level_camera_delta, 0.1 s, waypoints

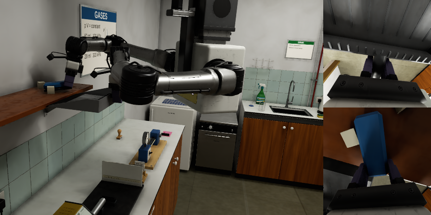R -411 256 1322, -21 98 -6, -28 0 96, 49. L -157 276 1149, 0 100 0, 20 0 98, 22. Base. Camera 846, 2 25 97, 100 -6 0

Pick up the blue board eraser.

R511499462499465500496 L499500500501500500494 B500500500
